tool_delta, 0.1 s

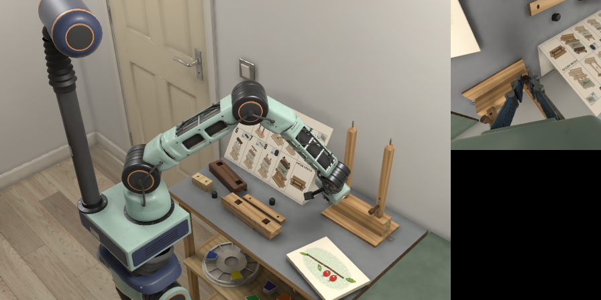R 296 1219 1402, 8 81 58, -61 -42 67, 15. Base. Camera 1350, -2 58 81, 100 4 0

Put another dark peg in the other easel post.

R499500502500500500485 B500500500
